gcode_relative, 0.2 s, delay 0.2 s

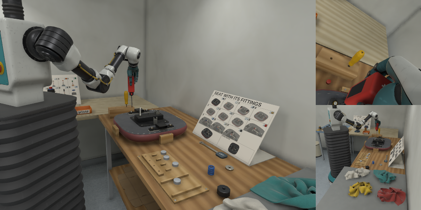R 635 -87 262, 1 1 -100, 80 61 1, 36, tips 15 21 124, 20 72 126, 4 72 125, -13 68 121, -27 68 109. Base. Camera -492 -847 473, 87 42 -26, 44 -90 2

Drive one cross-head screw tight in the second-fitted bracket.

G91 G1 X1.3 Y0.0 Z-0.7 A0.0 B0.0 C0.0 S21.1
M100 (base) 0.4 0.4 0.0
